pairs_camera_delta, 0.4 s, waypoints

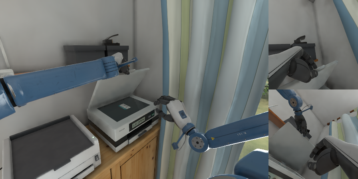R 141 106 732, -49 -4 87, -12 -99 -11, 16, tips 22 48 177, 29 86 178, 5 85 178, -17 87 173, -39 90 155. L -45 -115 757, 34 34 87, 31 83 -45, 6, tips 22 -56 177, 30 -83 178, 6 -83 175, -18 -80 172, -39 -83 155. Camera 587, 0 -94 -33

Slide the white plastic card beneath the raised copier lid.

R: position x=+1 y=+0 z=+1 rotation rx=-0.1 ry=+0.1 rz=-0.1 grip=-1 thumb thumb_x=+0 thumb_y=+0 thumb_z=+0 middle middle_x=+0 middle_y=-1 middle_z=+0 ring ring_x=+0 ring_y=+0 ring_z=+0 little little_x=+0 little_y=+0 little_z=+0 | L: position x=+0 y=-1 z=+2 rotation rx=+0.2 ry=+0.0 rz=+0.4 grip=+1 thumb thumb_x=+0 thumb_y=+1 thumb_z=+0 index index_x=+0 index_y=-1 index_z=+0 middle middle_x=+0 middle_y=+0 middle_z=+0 ring ring_x=+0 ring_y=+0 ring_z=+0 little little_x=+0 little_y=+0 little_z=+0
